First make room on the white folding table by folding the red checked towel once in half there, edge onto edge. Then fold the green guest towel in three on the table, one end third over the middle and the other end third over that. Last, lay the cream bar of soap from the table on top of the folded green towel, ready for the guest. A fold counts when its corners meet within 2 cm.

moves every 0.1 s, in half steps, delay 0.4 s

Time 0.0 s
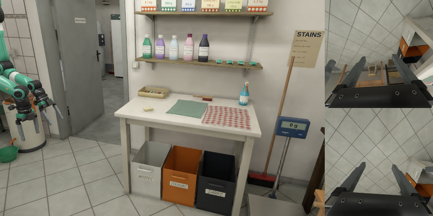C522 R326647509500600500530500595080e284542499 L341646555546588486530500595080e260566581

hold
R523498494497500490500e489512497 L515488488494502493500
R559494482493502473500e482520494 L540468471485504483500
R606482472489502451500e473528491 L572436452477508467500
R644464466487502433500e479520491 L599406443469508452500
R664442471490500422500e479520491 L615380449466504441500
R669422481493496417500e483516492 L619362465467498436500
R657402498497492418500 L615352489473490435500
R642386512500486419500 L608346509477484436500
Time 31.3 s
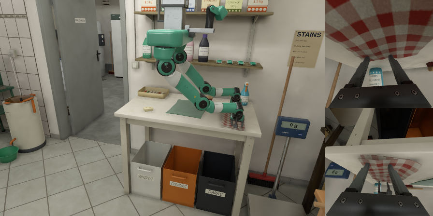C522 R639665590529577557411500545055e562605546 L663664671530576557411500546057e585608635

hold
hold
hold
hold
hold
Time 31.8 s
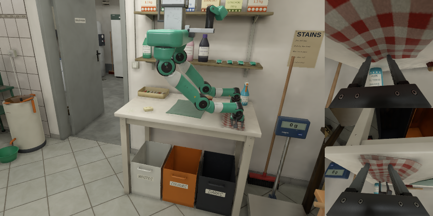C522 R639665590529577557411500545055e562605546 L663664671530576557411500546047e585608635

hold
R496502509 L497504511
R495502520 L495504522
R493502529 L492504531
R492500533 L492502531
R494490524 L492490523
R497478513500500500497 L495480514501500502497
R503476503502502499496 L503478505500502500500
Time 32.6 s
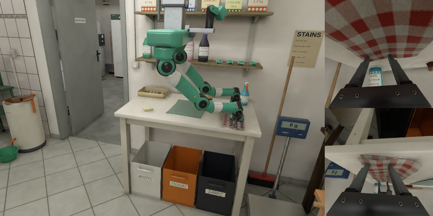C522 R639665591529577557411500545055e562605547 L663664672531576557412501547056e585608636

R509484496502506499500 L513484501500504500487
R519494487500514500500 L523492502500512500500
R532496479500522500478 L536496503500518500486
R544498472500532500500 L549498504500526500500
R553498467500538500477 L560498501500530500484
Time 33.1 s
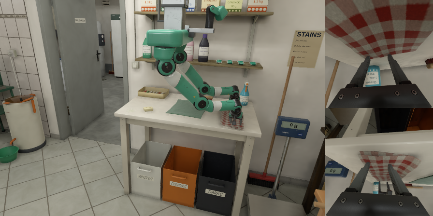C522 R638662595530577557411500546051e561605549 L662662676531576557412500547046e584609637

R559498464500540500500 L565498502500534500500
R557498466500538500500 L565498502500532500500
R539500475500528500500 L544500503500524500500
R519500487 L523500500
hold
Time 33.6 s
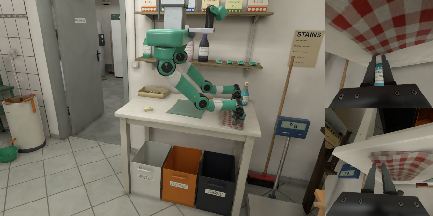C522 R646661590540577550422500563014e562604548 L672661676539576551420500561014e587606639

hold
hold
R503512497500504500500 L504512499500504500500
R504524493500506500500 L506524498500506500500
R504528493500506500500 L506528498
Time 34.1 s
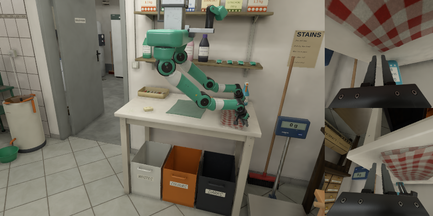C522 R652661586547576544432500574014e564602549 L679661677545576546429500570014e592601642

R503522495 L502522499
R500512492 L497512495
R496506486 L493506487
R491504482 L489504482
R489502480 L487504481
R492494486 L490494486
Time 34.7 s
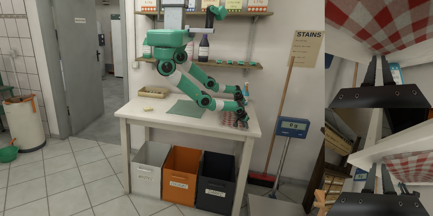C522 R653665585549576542435500576014e565601549 L680665676547576545431500572014e593599642

R494482491498500501508 L492482492498500501509
R492466500 L491466498
R485454506500500500536 L485454504500500500536
R466442513 L468444511
R454438514 L454438514
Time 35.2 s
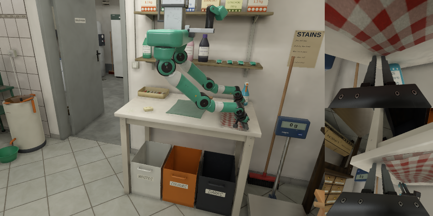C522 R652665582549576542435500576014e563603547 L678665674547576545431500572014e591602640

R460452513 L462452512
L479474508500500500500
hold
hold
hold
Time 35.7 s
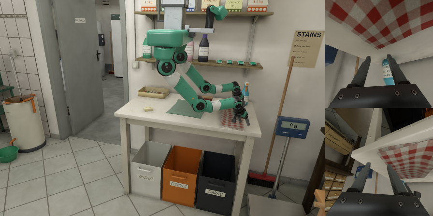C522 R647655583549576542435500576050e557609547 L673655675547576545431500572050e585608641

hold
R500490500e500490500 L500490500e500490500
R500474500e500474500 L500474500e500474500
R500454500e500458500 L500454500e500458500
R500440500e502448499 L500442500e500450500
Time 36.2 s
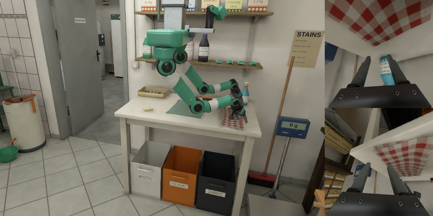C522 R644652584549576542435500576050e555610547 L671652676547576544431500572050e582610641

R500436500e502446499 L500438500e500446500
R500440500e502446499 L500442500e500446500
R500450500e500448500 L500450500e500448500
R500464500e498450501 L500464500e498452501
hold
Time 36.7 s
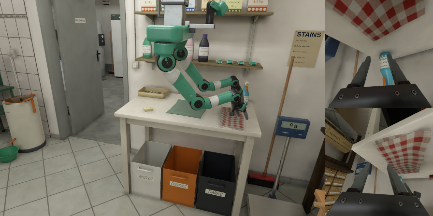C522 R644644584549576542435500576050e555605547 L671644676547576545431500572050e582604641

hold
hold
hold
L500498500
hold
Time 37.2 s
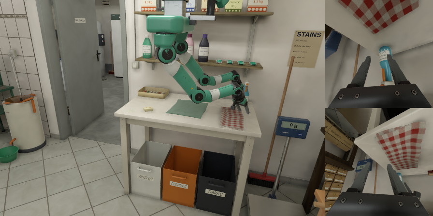C522 R645635584549576542435500576050e555594547 L671635676547576545431500572050e582594641

R497500497 L513492486500506494500
R490502492500498500500 L545474451504520476500
R480506487 L574450419509532456500
R470508481498496501500 L584424402515536438500
R463510477498494501500 L575398406518534427503
R456512474499494502500 L549376419522528420500
R449514470499492502503 L516360434526520417500
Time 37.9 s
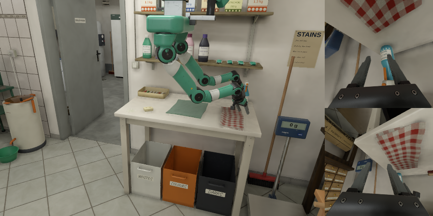C522 R644635584549576542435500576050e555594547 L673634673551574543434502575050e582594640

R442516468499492502500 L479348452530512416500
R438516462498492501503 L449342462533506419500
R439516464499492502500 L428344469536504422500
R441516464499492502500 L415348467537504428500
R444514467499492502500 L406356458540506432503
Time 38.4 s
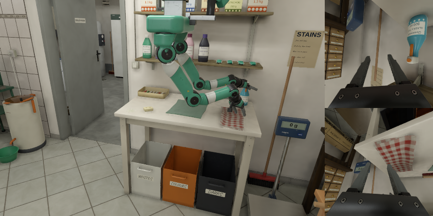C522 R635638578546577543431500573053e546600543 L686609654590525535460519590053e569603634

R446514469498492501500 L402362441541512436500
R449514470498492501503 L403376420544520441500
R451514471498492501500 L407394398546528449500
R451514471499494502500 L414422378549534458500
R453512471499494502500 L425454363552540470500
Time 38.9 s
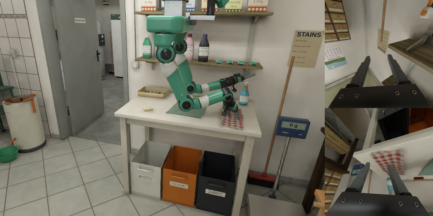C522 R623641571543578545428500569054e538605540 L672580648591472532471514595053e556607633

R453512471501494502500 L435488356556542483500
R453512471500494500500 L448522358558542499503
R451514470498492501500 L464558369559538513500
R451514470498492501503 L476588384559532526500
R448514468499492502500 L488616408559524534500
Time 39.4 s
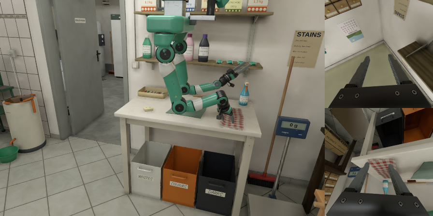C522 R612644564540579546424500565057e529608538 L653560626577437499491488599056e546610634

R446516467499492502500 L494638431557518545500
R441516466499492502500 L496662453557512553500
R441516466498492501500 L491678473557510561500
R444516467498492501500 L478690487555510568503
R449514470499494502500 L460692496552512573500
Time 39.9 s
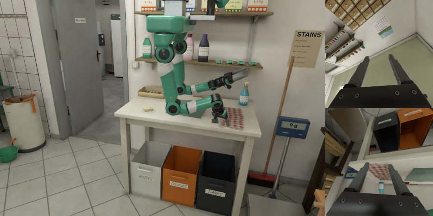C522 R602646558537580548421500561060e521609537 L646571600577454455519450585059e539610635

R456512472499494502503 L438688502549516576500
R460510475499494502500 L414678504545522577500
R465510478498494501500 L389660504539528577500
R469508483 L369642503534532576500
R473508484498496501500 L348620505530538575500
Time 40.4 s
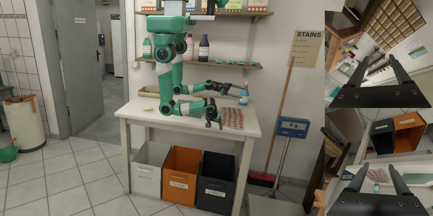C522 R589650551534580549417500556060e513610538 L642608593579511440552437557062e533611636

R476506486 L335598508528542573500
R480506487 L330570514525544570500
R485504489498498501500 L347548515520540561500
R490504494 L400524512513528540500
L452510504
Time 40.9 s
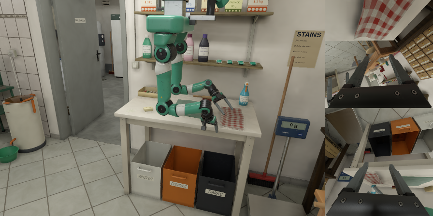C522 R581652546531581550415500553063e509611540 L615644594539568438592469524062e531611636

hold
hold
L499498498498502501500
hold
hold
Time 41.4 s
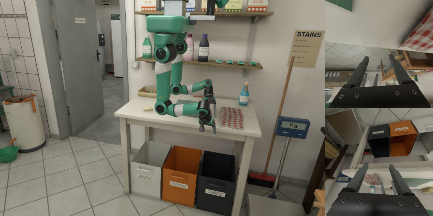C522 R579653544530581549415500552063e508611540 L591652596502582442600499503062e532611636

B500500501
B500500505
B500500511
B501500519
B501499527
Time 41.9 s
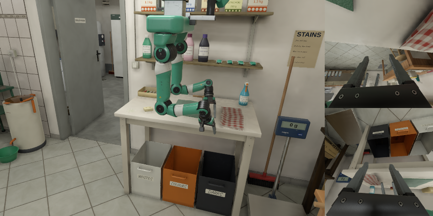C522 R579653544530582549414500552063e508611540 L591652596501581442600500501062e532611636

B501499534
L500500500 B501499541
B502500548
B502499554
B502499560
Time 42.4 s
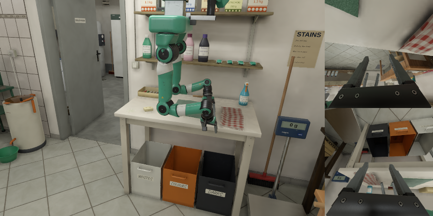C522 R582653548527582551411500546063e510611539 L591652600504581442600500508062e530611636

B502499565
B503499570
B503499575
B503499579
B503499582
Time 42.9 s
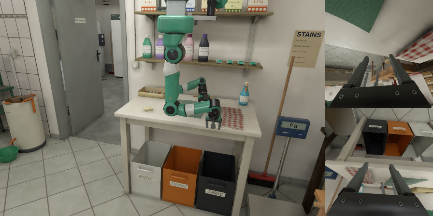C522 R589653559517582555404500529063e520611537 L588652612515581443597500526062e522611636

B503499584
B503499587
B503499588
B503498589
B503498589
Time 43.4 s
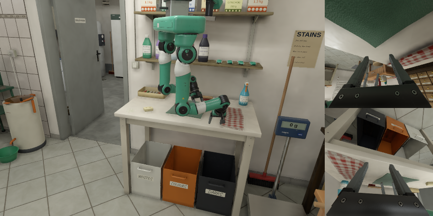C522 R595653578501582558400500502063e535611538 L580652629530581450586500552062e510611634

B504499589
B504499587
B503499585
B503499582
B503499579
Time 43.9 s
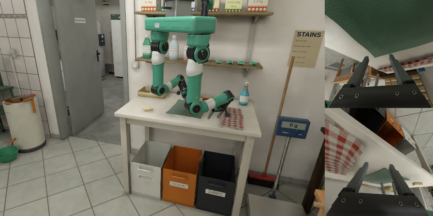C522 R596653600483582555405500470063e551611543 L566652644544581462565500576062e498611627

B503499576
B502499572
B502499567
B502499561
B502499555
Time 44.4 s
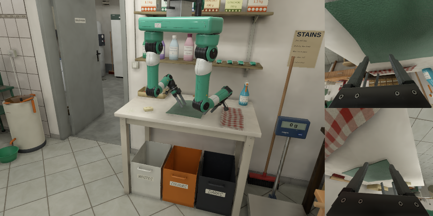C522 R591653621468582548417500444063e564611553 L549652654554581476540500592062e489611618

B502499549
B502499543
B501499536
B501500528
B501500521
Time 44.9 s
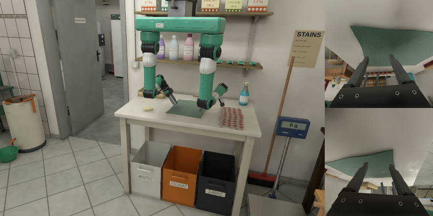C522 R583653635458582539432500427063e572611563 L535652657557581489519500598062e484611608

B501500514
hold
hold
hold
hold
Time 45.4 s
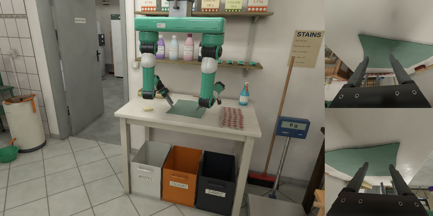C522 R578653641454582535441500419063e575611570 L527652658558581496508500600062e482611603

R501528498 L503530495
R501554498 L504556493
R501566496 L506570490
R501556496500502500500 L504558493
R501538498 L503540495
R499526496 L498526494
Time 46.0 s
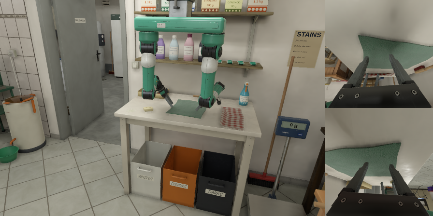C522 R578655641453582534441500419063e575611570 L527654658558581496508500600062e482611603

R492512477500500500500 L492512477
R483506453 L482506453
R474506430 L474506430
R470506423 L469506421
R470506423 L471506423
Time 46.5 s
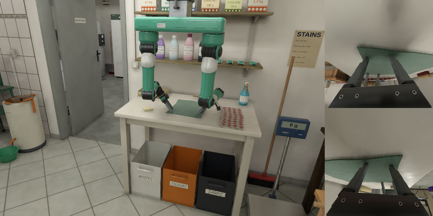C522 R578664640453581535440500420063e574610568 L528664656559581496508500600062e482610600

R472502427 L472502427
R481484451 L481484451
R494466483 L493466481
R505460517 L504460515
R513468536 L512468538
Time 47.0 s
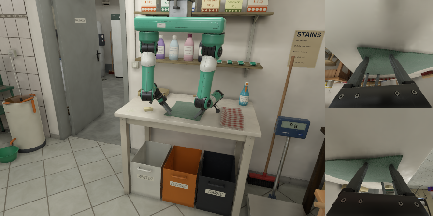C522 R573664628453581535440501420063e567609559 L523664644559581496507499600061e481609588

R519480549500498500500 L516480552500502500500
R527486563 L522486567500504500500
R536488582498496499500 L526488584500504500500
R543490594498496499500 L530490600500506500500
R548492605497494497500 L532492614500506500500
